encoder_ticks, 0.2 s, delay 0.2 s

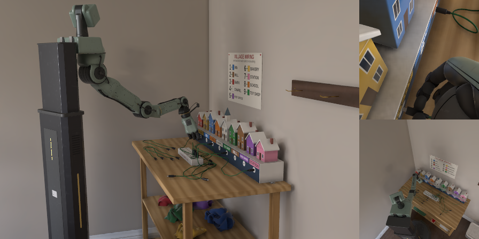R joints -2 50 47 -17 -89 137, 837 -41 41, 55 17 -81, -50 -72 -49, 0, tips 22 42 129, 28 66 132, 8 54 75, -14 52 67. Torso joints 594. Base. Camera -1097 -1792 613, 70 69 -17, 70 -71 -2
2029,2616,2587,1852,1033,3605,0,22,42,129,28,66,132,8,54,75,-14,52,67,594,0,0,2048

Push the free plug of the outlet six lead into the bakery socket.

2030,2620,2580,1851,1038,3606,0,25,62,118,29,46,118,8,54,76,-14,52,67,594,0,0,2048
